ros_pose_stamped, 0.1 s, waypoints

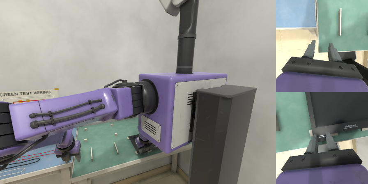R 281 28 36, 41 -22 -88, -18 -97 15, 30. L 362 401 75, 40 -16 -90, -37 -93 0, 44. Base. Camera -275 425 538, 82 -53 -21, -54 -84 1
right_pose: {position: {x: 0.2805, y: 0.0280, z: 0.0355}, orientation: {x: 0.968, y: -0.073, z: 0.221, w: 0.096}}
right_gripper: {position: 0.0299}
left_pose: {position: {x: 0.3621, y: 0.4005, z: 0.0751}, orientation: {x: 0.958, y: -0.186, z: 0.214, w: 0.040}}
left_gripper: {position: 0.0437}
base: {forward: 0.0000, left: 0.0000, turn_left: 0.000}

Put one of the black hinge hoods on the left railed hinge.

right_pose: {position: {x: 0.2873, y: 0.0282, z: 0.0335}, orientation: {x: 0.968, y: -0.074, z: 0.221, w: 0.096}}
right_gripper: {position: 0.0249}
left_pose: {position: {x: 0.3620, y: 0.4004, z: 0.0752}, orientation: {x: 0.959, y: -0.184, z: 0.211, w: 0.039}}
base: {forward: -0.0002, left: 0.0000, turn_left: 0.001}
